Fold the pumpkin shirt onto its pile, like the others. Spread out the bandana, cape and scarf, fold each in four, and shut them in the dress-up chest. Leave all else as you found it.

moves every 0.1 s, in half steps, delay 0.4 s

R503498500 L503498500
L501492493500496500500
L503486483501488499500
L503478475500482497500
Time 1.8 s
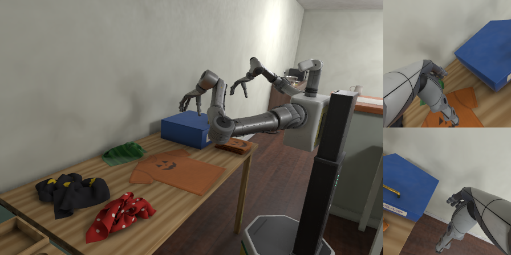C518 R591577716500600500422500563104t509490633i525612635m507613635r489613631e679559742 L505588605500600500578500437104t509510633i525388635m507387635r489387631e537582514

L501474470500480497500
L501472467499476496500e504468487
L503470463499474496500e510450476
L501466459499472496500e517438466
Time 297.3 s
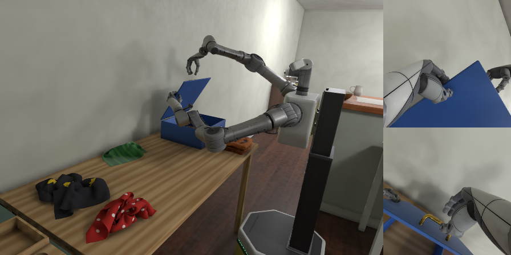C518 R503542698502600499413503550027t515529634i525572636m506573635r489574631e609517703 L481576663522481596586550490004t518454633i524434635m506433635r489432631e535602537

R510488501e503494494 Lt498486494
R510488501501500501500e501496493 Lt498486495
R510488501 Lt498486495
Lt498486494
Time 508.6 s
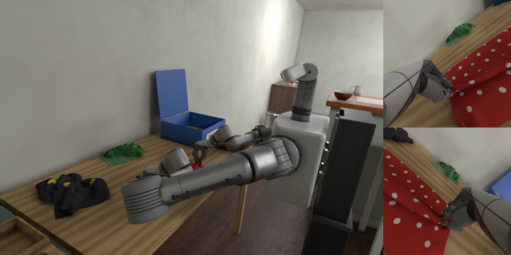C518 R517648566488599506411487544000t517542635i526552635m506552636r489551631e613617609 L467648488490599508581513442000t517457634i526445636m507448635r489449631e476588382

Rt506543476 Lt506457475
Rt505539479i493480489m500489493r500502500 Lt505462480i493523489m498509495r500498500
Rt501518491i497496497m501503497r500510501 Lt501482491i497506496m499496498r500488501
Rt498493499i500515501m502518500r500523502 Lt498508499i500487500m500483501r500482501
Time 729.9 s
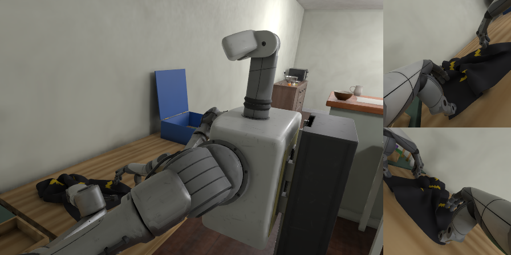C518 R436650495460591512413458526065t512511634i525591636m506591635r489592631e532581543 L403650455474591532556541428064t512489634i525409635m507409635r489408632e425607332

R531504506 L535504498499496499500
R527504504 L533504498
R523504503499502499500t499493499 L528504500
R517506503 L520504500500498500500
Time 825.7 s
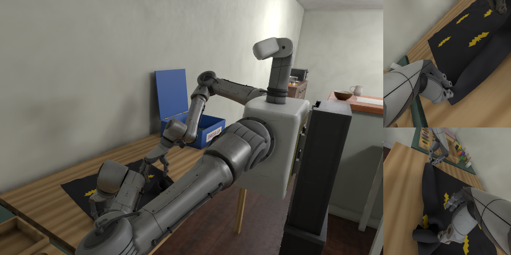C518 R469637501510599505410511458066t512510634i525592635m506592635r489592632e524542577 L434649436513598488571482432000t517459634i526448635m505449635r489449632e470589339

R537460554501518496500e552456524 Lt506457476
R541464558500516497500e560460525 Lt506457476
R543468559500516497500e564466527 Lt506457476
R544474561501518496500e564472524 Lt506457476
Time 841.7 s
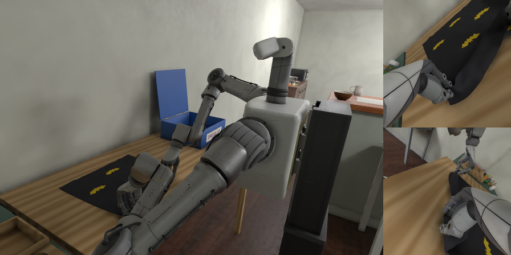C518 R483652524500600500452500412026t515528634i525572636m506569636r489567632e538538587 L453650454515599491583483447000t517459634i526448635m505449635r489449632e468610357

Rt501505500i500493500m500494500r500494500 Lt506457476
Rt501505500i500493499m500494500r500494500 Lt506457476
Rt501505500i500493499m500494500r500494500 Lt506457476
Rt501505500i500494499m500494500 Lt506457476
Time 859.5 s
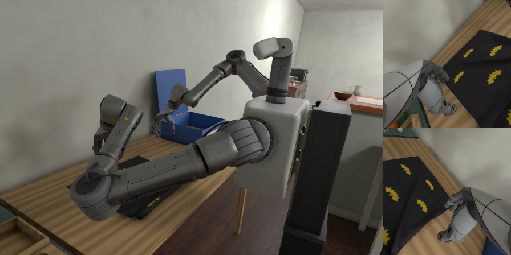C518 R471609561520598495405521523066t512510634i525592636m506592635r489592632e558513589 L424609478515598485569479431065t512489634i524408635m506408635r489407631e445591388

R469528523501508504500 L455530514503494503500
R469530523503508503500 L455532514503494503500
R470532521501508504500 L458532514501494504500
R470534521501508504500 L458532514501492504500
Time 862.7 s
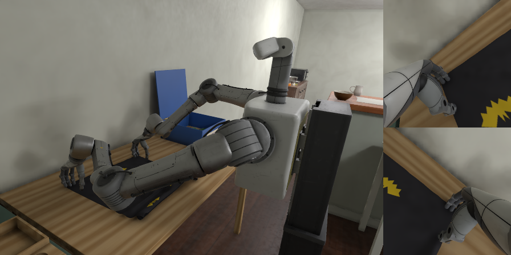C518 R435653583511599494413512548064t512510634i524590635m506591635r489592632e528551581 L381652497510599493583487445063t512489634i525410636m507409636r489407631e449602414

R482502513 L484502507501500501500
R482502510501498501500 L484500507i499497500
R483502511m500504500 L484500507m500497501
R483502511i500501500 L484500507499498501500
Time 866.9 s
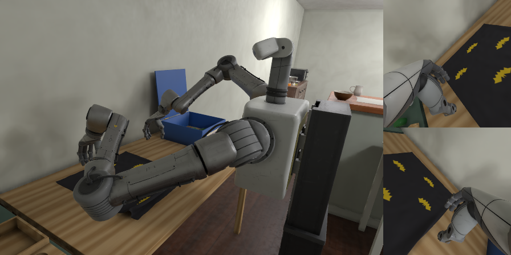C518 R458618570515599496406516529065t512510634i525592635m506592635r489592632e550520589 L409618482511599489574484435064t512489634i525409635m507408636r489407631e446594390

R554498469500498497500 L555498470
R545498474 L545498477499502496500
R535498481499498499500e513494501 L537500483
R521500487 L523500489
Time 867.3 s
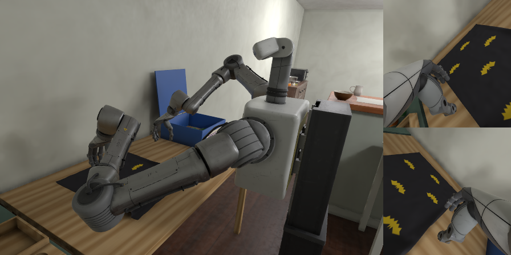C518 R470616563516599495405516528065t512510634i525592635m506592635r489592632e558519592 L421616476511599489573484433064t512489634i525409635m507408636r489407631e448596383

R510500493
hold
hold
R506506491501500501500 L510504499501500501500
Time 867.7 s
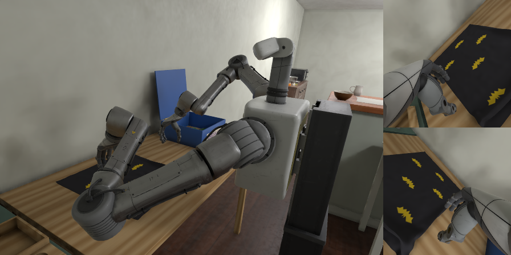C518 R480616558517599496405517527065t512510634i525592635m506592635r489592632e564519594 L431616471512599488572483433064t512489634i525409635m507408636r489407631e450597378

R511514483501502504500 L518512496503498503500
R515522476503504506500 L525522491504496504500
R518528473503504508500 L530528490504496507500
R520536469503504508500 L532536487506496508500
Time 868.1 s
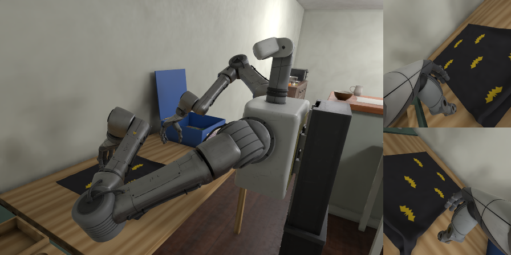C518 R481616557517598495405518526065t512510634i525592635m506592635r489592632e564519594 L432616470513598488572482433064t512489634i525409635m507408636r489407631e450597378

R521540467503504508500 L532540487507496507500
R522542469503504511500 L532542487507494507500
R522542472503506511500 L532542487507494507500
R523544474503506511500e486558506 L531544486507494510500
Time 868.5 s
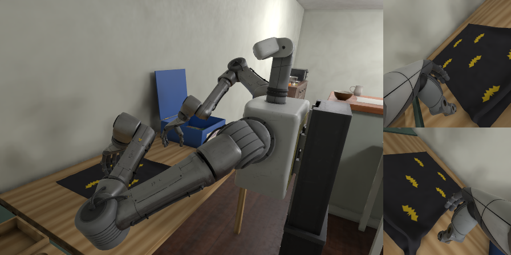C518 R483621553513599497405513528065t512510634i525592635m506592635r489592632e564524595 L436621469510599491574486434064t512489634i525409635m507408636r489407631e453601375

R523546477503504511500e486558503 L528544486507496510500
R524546479503504511500 L528546483509494508500
R524546481504506513500 L528546483510494510500
R523550483506508514500 L527548484510494513500
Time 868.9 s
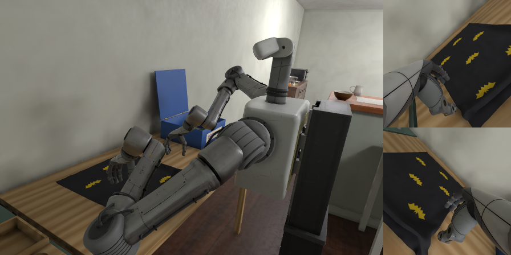C518 R487629547506600499405506532065t512510634i525592635m506592635r489592632e562535598 L442629467505600496577494436064t512489634i525409635m507408636r489407631e461609369

R521550484506506514500 L524550484507494513500
R514548489504504513500e489560494 L517548489507494510500r500501500
R508542494503502508500 L510544493504498507500
R504536496501502504500 L504536496503500506500
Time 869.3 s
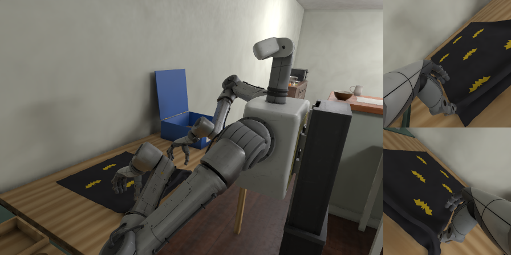C518 R491639543497600501407497536065t512510634i525592635m506592635r489592632e560548599 L448639464497600502580504439064t512489634i525409635m507408636r489407631e471617363

R503526497501500501500 L503528497
R501514499501500501500 L501514499
hold
hold
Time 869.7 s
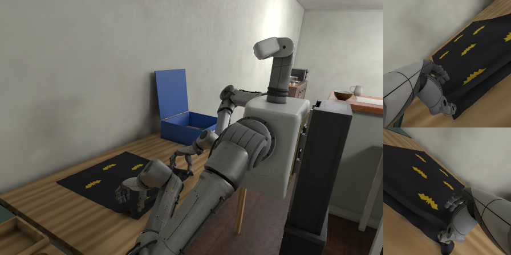C518 R494649541488599505409487539065t512510634i525592635m506592635r489592632e558561598 L451649462490599507581512443064t512489634i525409635m507408636r489408631e481624358

hold
R504502499 L504500499
R507502496 L506500497
R511500494 L510500496t500501501
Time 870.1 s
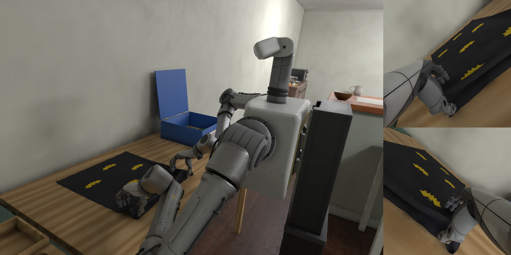C518 R494652540488599506409486539065t512510634i525592635m506592635r489592632e558565598 L451653462489599507581514442065t512489634i525409635m507408636r489408631e484625357

R516500493 L511500494503500500500
R517500491 L514500491
R517500491t500498500 L516500490t499503500e504498490
R517500491 L516502490
R517500491t500497500e500504500 L514502491t499504500
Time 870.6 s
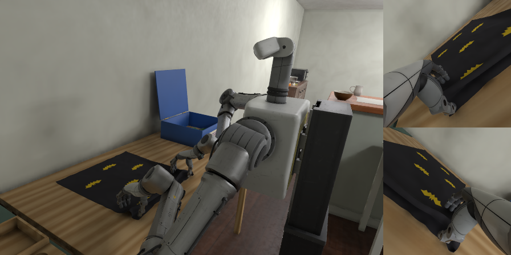C518 R495652540488599505409487539064t512512634i525592635m506592635r489592632e558565598 L452653461489599508581514443063t512488634i525409635m507408636r489408631e484625357

R517500491e500504500 L517502491t499504500
R517500491e499504499 L518502490t499504499
R517502491499500499500 L518502490499498499500t499504499
R517502491 L517502489
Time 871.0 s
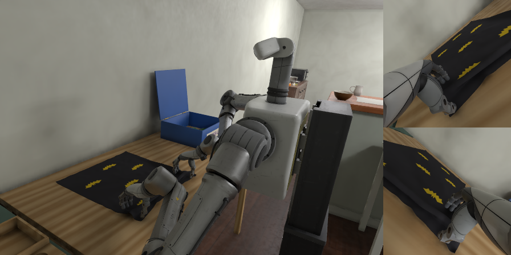C518 R498652538487599506409486539064t512511634i525592635m506592635r489592632e559567598 L455652460489599509581514443063t512488634i525409635m507408636r489408631e486625354

R516502493t499497500 L516500490
R514500494 L514500491
R511502494 L511500491
R510502496 L508500494499500499500
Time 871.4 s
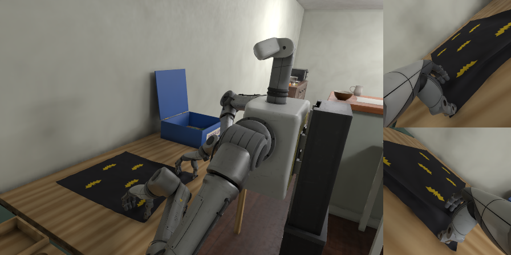C518 R501653536488599505409487539065t512511634i525592635m506592635r489592632e559568598 L458653458489599508581513443066t512490634i525409635m507408636r489408631e488625353

L506500497
Lt500501500
R501502499500500500500
hold
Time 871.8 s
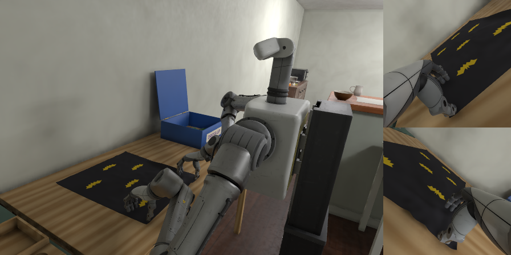C518 R503653535488599505409487539065t512510634i525592635m506592635r489592632e560569598 L460653456489599508581513443066t512491634i525409635m507408636r489408631e490626352

R503498500500500500500 L501498499
R501488501499500499500 L500488500500502497500t500500501
R497476503499500496500t500498501 L497474503499502496500
R493466504499500493500t500501500e494458503 L493464504496500496500t500499500
R490462504497500492500e483438500 L490458510496500496500t500498500e521548552
R487458507496500493500t500502500e462398490 L487456507496502493500e585608599
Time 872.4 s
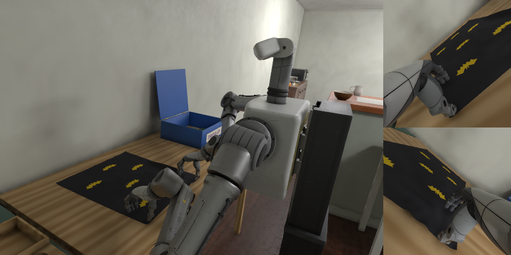C518 R504653535489599504409488539066t512510634i525592635m506592635r489592632e560569598 L461653456490599507581512443066t512491634i525409635m507408636r489408631e490626352

R486452514496498493500t500501500e450362479 L484454504494502492500e584606623
R482448521497496492500e474370480 L477452506493504493500e525556609
R476446527499496490500e517412494 L468450510493506496500e465510578
R473448533499496490500 L460450514493506496500e434484555
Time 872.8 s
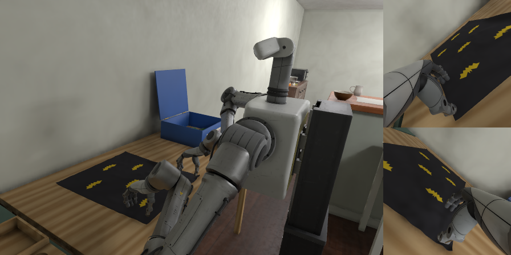C518 R503647536493600503408493539067t512509634i525592635m506592635r489592632e559561598 L459646457493600505581508442066t512490634i525409635m507408636r489408631e488628357

R470450538497494492500 L456450519494504494500
R468452541496494493500e542454503 L453452519494504494500
R465454541496494493500e538464501 L451454519494506494500
R465456541499494493500 L449456520494506494500e421446520
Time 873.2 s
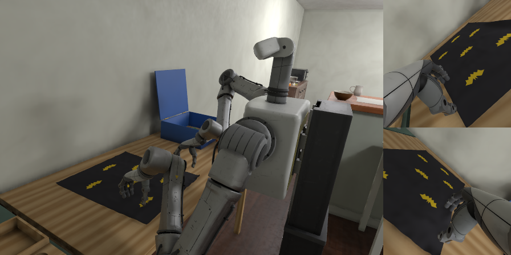C518 R499637540499600500407499537066t512510634i525592635m506592635r489592632e556537596 L454637459499600502579501439065t512490634i525409635m507408636r489408631e495641377

R462456538499494493500 L449458523494506494500e414428499
R458458534499494493500e501466490 L451460521496506493500e415418489
R458460531499496493500e497478492 L452460523497504494500e422418488
R459462530500498494500e489474486 L453460524497502497500e429416489
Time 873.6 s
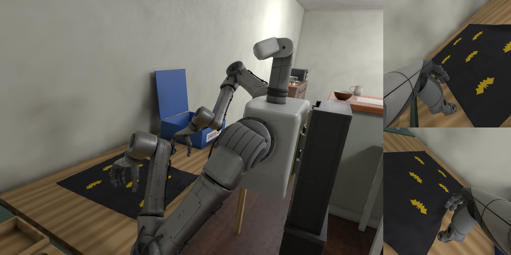C518 R492627548505600498406506533066t512510634i525592635m506592635r489592632e564527596 L445627463504600497577495436065t512490634i525409635m507409636r489408631e480635387

R456462530499498496500e483476486 L453462527497502497500e435414492
R453464530499498496500e480486489 L453466527499502496500e443412495
R453466530499498496500 L451466527499502496500e453426507
R452468529500498494500 L452468526499502496500e468450524
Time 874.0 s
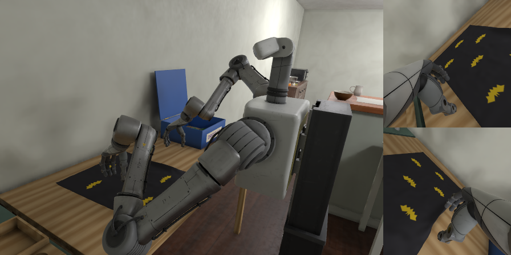C518 R483619556511599496405512529066t512510634i525592635m506592635r489592632e565519594 L434619467509599492574488434065t512490634i525409635m507408636r489408631e463619386

R456472527 L456474524e478468534
R461476523500498497500 L461478523499502499500
R470480519 L470482519
R479484513501500499500 L480486514500500500500
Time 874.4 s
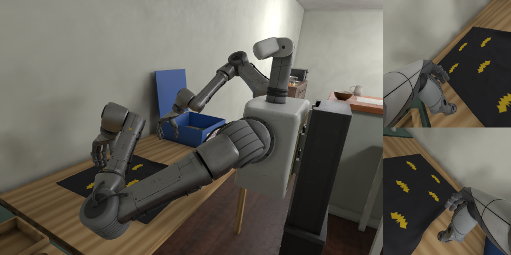C518 R474612562515599495405516527066t512510634i525592635m506592635r489592632e562514591 L424611473512599489572484433065t512490634i525409635m507408636r489408631e450601386

L492492506
hold
hold
hold
